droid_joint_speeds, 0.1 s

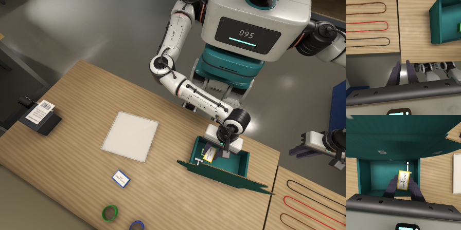R joints 80 1 -84 76 67 -91 79, 509 49 114, 20 -2 -98, -10 -99 0, 37. L joints 73 79 -72 116 87 -92 37, 380 379 140, 0 1 -100, 0 -100 -1, 20. Torso joints 362. Base. Camera 708 -65 809, -40 -13 -91, -37 93 3

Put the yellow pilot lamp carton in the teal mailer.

[0.12, -0.60, -0.21, -0.48, 0.10, 0.26, -0.16, 0.75, 0.01, 0.00, 0.01, 0.00, 0.01, -0.02, 0.00, 0.84, -0.006, 0.000, 0.000, 0.00]
